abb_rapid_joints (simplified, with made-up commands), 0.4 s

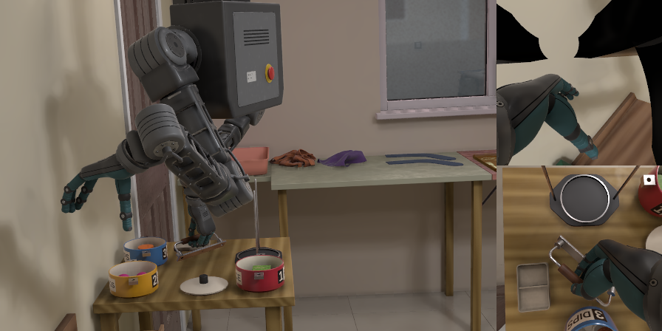R joints 35 50 -101 116 22 -75 -79, 260 -226 69, 66 -27 -70, -71 8 -70, 13, tips 15 33 124, 20 63 125, 4 60 125, -13 57 121. L joints -25 -4 111 122 90 -113 -64, 2 541 362, 27 -1 -96, -96 0 -27, 96, tips 15 12 123, 21 -106 124, 4 -106 125, -12 -107 122. Torso joints 567. Base. Camera -773 1516 671, 42 -89 -19, -90 -42 -6
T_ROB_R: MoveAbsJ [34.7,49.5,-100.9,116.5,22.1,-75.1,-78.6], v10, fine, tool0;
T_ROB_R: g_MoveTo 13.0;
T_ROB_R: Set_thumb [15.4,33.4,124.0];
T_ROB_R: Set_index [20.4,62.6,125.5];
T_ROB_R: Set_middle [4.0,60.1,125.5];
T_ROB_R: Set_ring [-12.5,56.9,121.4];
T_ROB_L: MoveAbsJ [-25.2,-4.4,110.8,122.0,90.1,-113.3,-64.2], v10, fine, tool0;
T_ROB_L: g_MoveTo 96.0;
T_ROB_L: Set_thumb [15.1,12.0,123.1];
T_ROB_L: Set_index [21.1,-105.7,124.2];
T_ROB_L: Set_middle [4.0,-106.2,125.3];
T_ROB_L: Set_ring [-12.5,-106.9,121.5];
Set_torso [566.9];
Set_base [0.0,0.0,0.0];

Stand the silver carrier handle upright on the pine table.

T_ROB_R: MoveAbsJ [30.1,45.4,-105.4,116.4,-1.1,-86.6,-66.6], v50, fine, tool0;
T_ROB_R: g_MoveTo 0.0;
T_ROB_R: Set_thumb [14.8,46.5,120.0];
T_ROB_R: Set_index [20.2,53.6,122.8];
T_ROB_R: Set_middle [4.3,55.2,123.5];
T_ROB_R: Set_ring [-12.2,55.8,121.4];
